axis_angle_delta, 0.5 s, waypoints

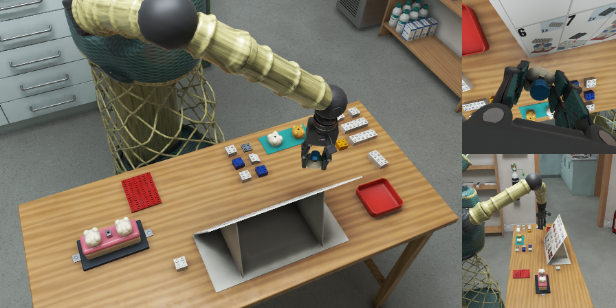R 721 71 159, -1 -1 -100, -73 -68 2, 45. Base. Camera 1195 -675 1204, -48 42 -77, 65 76 1

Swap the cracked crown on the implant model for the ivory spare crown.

position: 11.7 12.2 -2.2; rotation: 0.03 -0.02 1.00 19.2; gripper: 3.6
base: 0.0 0.0 0.0
